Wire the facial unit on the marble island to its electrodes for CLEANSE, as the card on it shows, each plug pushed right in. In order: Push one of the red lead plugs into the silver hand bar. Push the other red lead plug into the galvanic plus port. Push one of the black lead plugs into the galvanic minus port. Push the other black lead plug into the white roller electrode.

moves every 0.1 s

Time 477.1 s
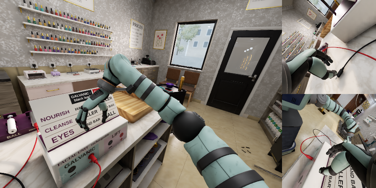C521 R467560324503600502425504434043t512511605i521567605m505568605e541548314 L393583301490598519487517402024t512479604i520442606m506442605e374549199

L501505502496496498500
L500509503493494497500
L499513504491492496500
L499514505491492496500
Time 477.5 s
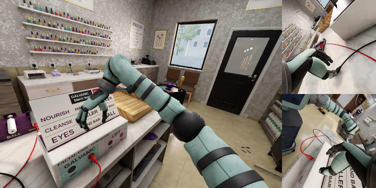C521 R467560324503600502425504434043t512511605i521567605m505568605e541548314 L393588302494599508496508400024t512479604i520442606m506442605e374551204

L499513504492493497500
L500511502494495498500
L501511500
L501508500
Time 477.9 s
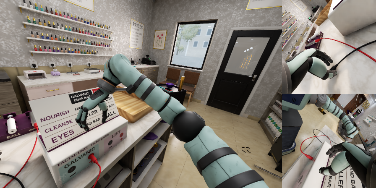C521 R467560324503600502425504434043t512511605i521567605m505568605e541548314 L392594303497600499504499400024t512479604i520442606m506442605e374553208

L501505499500500500500
hold
hold
hold
Lt500498500i500504500m500502500
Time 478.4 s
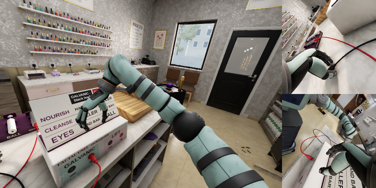C521 R467560324503600502425504434043t512511605i521567605m505568605e541548314 L392596303498600499504499400024t512479604i520442606m506442605e374554209

Lt500495500i500506500m500505500
hold
Lt500496500i500507499m500505500
Lt500496500i500507499m500505500
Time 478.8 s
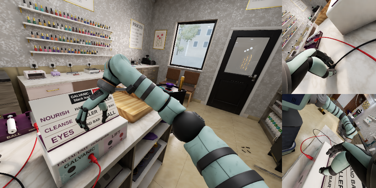C521 R467560324503600502425504434043t512511605i521567605m505568605e541548314 L392596303498600499504499400013t513474604i520447606m506448605e374554208

L501500499t500496500i500506499m500505500
Lt500496500i500505500m500505500
Lt500501500i500505500m500499500
Lt500494498i499502499m500503498
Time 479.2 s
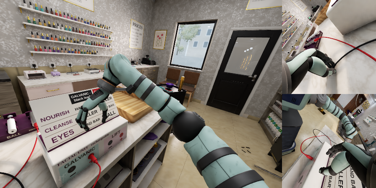C521 R467560324503600502425504434043t512511605i521567605m505568605e541548314 L392596303498600499504499400010t513473605i520452606m506450606e374554209

Lt502483494i498506497m499508496
Lt503474489i498509495m499512494
Lt503474488i498511495m499512494
Lm499512494
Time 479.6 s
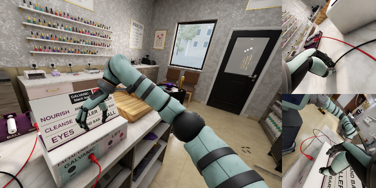C521 R467560324503600502425504434043t512511605i521567605m505568605e541548314 L392596303498600498504499400006t513470604i520452605m506451605e374554209

hold
hold
Lt504476489m499513494
hold
hold
hold
Lt503476489
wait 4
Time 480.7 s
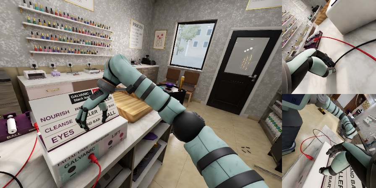C521 R467560324503600502425504434043t512511605i521567605m505568605e541548314 L392596303497600499504499400006t513470604i520452605m506451605e374554209

L501495499
L502491499
L504486499501502500500
L506482497501504501500
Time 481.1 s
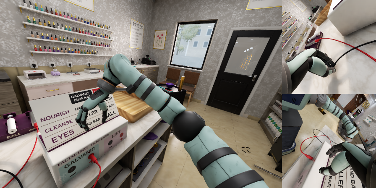C521 R468560324503600502425504434043t512511605i521567605m505568605e541548314 L392593303498600499502499400006t514470604i520452605m506451605e374553208

L509481495502507501500
L513483494504511501500
L518487492505514501500
L523490491505517501500
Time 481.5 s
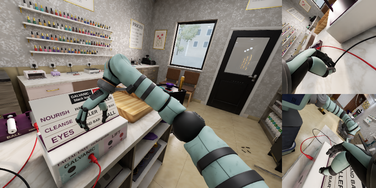C521 R467560324503600502425504434043t512511605i521567605m505568605e541548314 L398587301496600505487504401006t514470604i520452605m506451605e374551205

L527493490504518502500
L530495489503518502500
L534495487503518501500
L536497487502518501500
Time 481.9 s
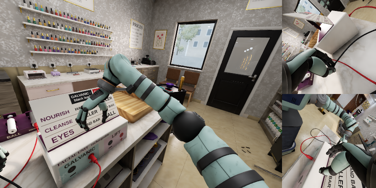C521 R467560324503600502425504434043t512511605i521567605m505568605e541548314 L410585296495599512460509409005t514470604i520452605m506451605e374550203

L533497488501516502500
L528497490501514501500
L521498493501510501500
L514498495501506500500
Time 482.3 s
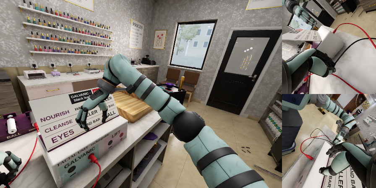C521 R467560324503600502425504434043t512511605i521567605m505568605e541548314 L422584292495599515442509419005t514470604i520452605m506451605e374551205

L507498497500503500500
hold
hold
R502499499t500502500i499498500m500497500 L505499497
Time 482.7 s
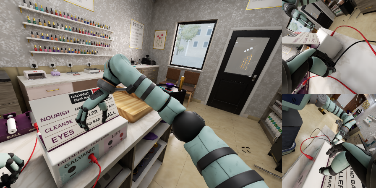C521 R467560324503600502425504434043t512511605i521567605m505568605e541548314 L424584292496599515440509421005t514470604i520452605m506451605e374552205

R503499498t501509499i499496500m500496499 L510499493500501500500
R503499497t500502500i500498500m500498500 L516498489499502499500e500496500
R504499497 L522498485499502499500
R505499496500501500500 L528498482499503499500
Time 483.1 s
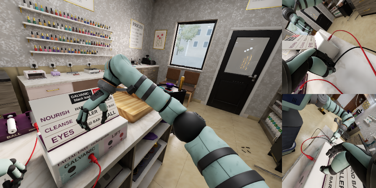C521 R468560323503600503425504434037t513515604i520565605m505565605e542548314 L430584287497599514438509422005t514470604i520452605m506451605e374550204

R505499496 L532498480498504499500
R505499496t500499500 L533498482498504499500
R505499496 L534498485498505499500
R505500496 L535498492497505499500
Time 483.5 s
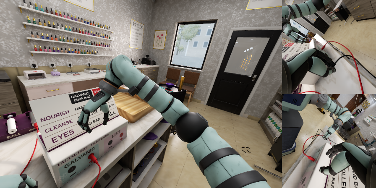C521 R470560322503600503425504434039t513514605i520565605m505565605e544549315 L444584280499599512433508426005t514470604i520452605m506451605e375550209

R505500497500501500500 L536499498496505499500
R505500497 L535499505496506499500
R505499496 L533499512497506500500
R504499495 L529499517497505500500
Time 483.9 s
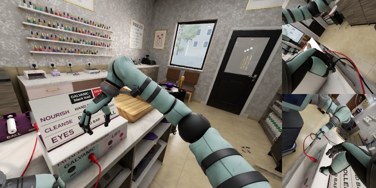C521 R471561320503600503424504435039t512514605i520565605m505565605e546549315 L459584282500600506427504432005t514470604i520452605m506451605e379552227

R504499496500501500500 L525499519497505500500
R504499496 L519499519497505500500
R504499496 L515499518498504500500
R503499497 L510499513499502500500
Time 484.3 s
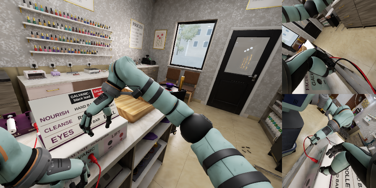C521 R473561319504600503423504436039t512514605i520565605m505565605e548550315 L468584290500600501422501437005t514470604i520452605m506451605e386554241

L506499508499501500500
L503499503
hold
L501498499
hold
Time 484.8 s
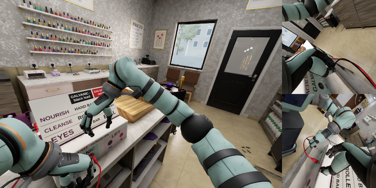C521 R473561319504600502423504436039t512514605i520565605m505565605e548550315 L469584293500600500422500438005t514470604i520452605m506451605e388554243

L500499499
R497501502 L498500501501498500500
R492505506 L496502503501495500500
R488508509 L494503504501493501500
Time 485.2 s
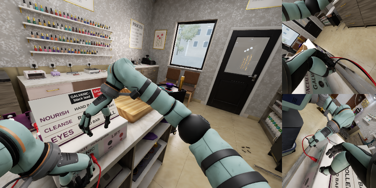C521 R470563321504600502423504436039t512514605i520565605m505565605e546551315 L468586294500600501425500434005t514470604i520452605m506451605e388554243

R486511511501500501500 L493504505501493501500
R489513508 L493502505
R495515504 L494500505500498500500
R499514501 L496498503
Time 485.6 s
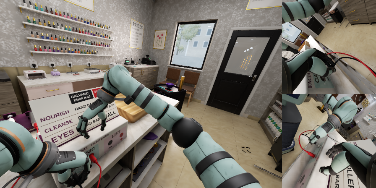C521 R466570324503600503423504436039t512513605i520565605m505565605e542554314 L465587296499600501429500430005t514470604i520452605m506451605e387555242

R501512499 L498498501
R501509498
R501510499 L500499500
hold
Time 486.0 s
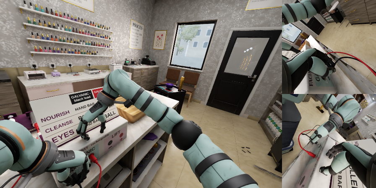C521 R465571325501600502423502436036t512513605i519562604m505563604e542557315 L464587297499600501429500430005t514470604i520452605m506451605e387555242

R502509501501500498500i501503501m501503501
Ri501504502
Ri501504502m501504502
Ri501505502
Rm500504502
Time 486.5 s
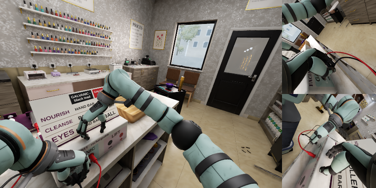C521 R465571325501600502423502436037t513514605i520563605m505564605e542556315 L464587297499600501429500430005t514470604i520452605m506451605e386555242

Ri501506501m500505501
L500498501
Ri502506501
Ri502506501m501505501
Ri502507501
hold
L500499501
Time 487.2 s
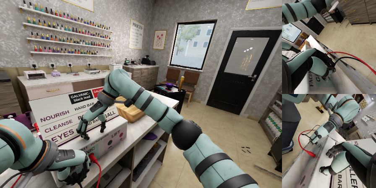C521 R466571325501600502423502436038t513514605i520564605m506565605e542556315 L464587298499600501429500430005t514470604i520452605m506451605e386555242

Rm500505502 L499499501
L498498502
Ri502507502 L497498502
L497499503
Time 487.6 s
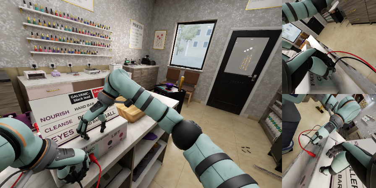C521 R466571325501600502423502436038t513514605i520564605m505565605e542556315 L463587298499600501429500430005t514470604i520452605m506451605e386555242

L496499503
Ri502508501 L497499502
hold
hold
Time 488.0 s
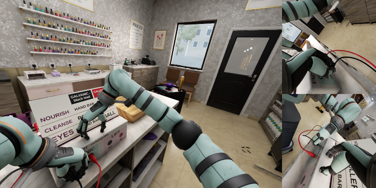C521 R466571325501600502423502436039t513514605i520564606m505566606e542556315 L462587299499600501429500430006t514470604i520452605m506451605e386555242

Ri503509500 L497499501500501501500
L496499502501502501500
L495499502501503501500
Rm500504501 L494500502
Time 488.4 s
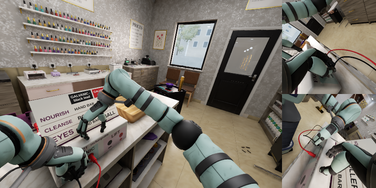C521 R466571325501600502423502436039t513514605i520565605m505566605e542556315 L461587300498600502427500432006t514470604i520452605m506451605e386556242

L494500503500502500500
L493500503500503500500
L492500503
Rm500502501 L492499503501501501500
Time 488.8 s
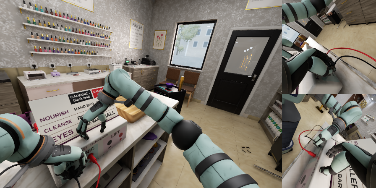C521 R465571325501600502423502437040t513514605i520565605m505567605e541556315 L459587301499600502425500434005t516469604i521451605m507451605e385557241

L493499503
Ri504508500
Rm501501501
hold
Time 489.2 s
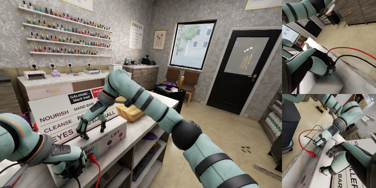C521 R465571325501600502423502437040t513513605i520566605m505567605e541557315 L459587301498600502424500435005t517468604i521450605m507450606e385557241

R498500500500500500500m501501501
Ri502504501
Ri500499500m500500501
Ri497494500m500499500
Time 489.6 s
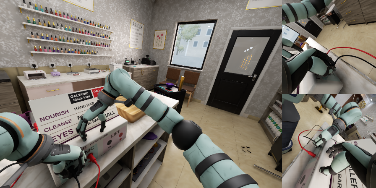C521 R465571325500600501423501437043t513513605i523572606m506567606e542556315 L459587301498600502424500435005t517468604i521450605m507450606e385556241

Ri497493500
R501500499i498495500
hold
R500499499500500500500i499496500m500499500
hold
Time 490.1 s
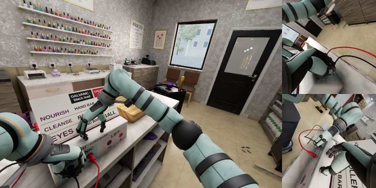C521 R465571325500600502423501437039t512513605i520565606m506565606e542556315 L459587301498600503424500435005t516468604i521450605m507450606e386556240

L499499500
R501499500
Rt500498500i500502500m500502500 Lt501485494i498509497m499509496
L501499499t500496499i500502499m500502499
L503499499t500501500i500499500m500499500
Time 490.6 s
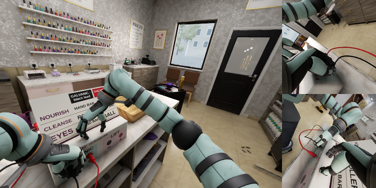C521 R465571325500600502423501437041t512512605i520565606m506566606e542556315 L459587301498600503424500435007t516470604i521450605m507450606e386556240

Ri501502500 L505499498t500501500i500498500m500498500
R501501498 L506498496500501500500t500500499i500497500m500498500
R503505498501500498500 L507497496t501501499i500497500m500497500
R504507499501499497500 L507495496t500506500i500493500m500493500
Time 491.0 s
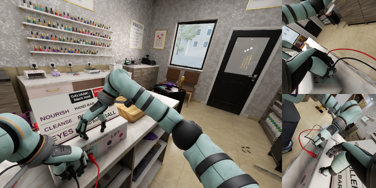C521 R466571324501600502422502437042t512512605i519566605m505567605e543556315 L461586300498600503424500435011t515472604i521448605m507448606e386556241

R503504499501499498500i501502500 L507490495t499508500i499495500m499494500
R503498499 L507483494t498506501
R503488499501500500500 L508476491
R505479499501500501500 L507473487502501499500t498501500
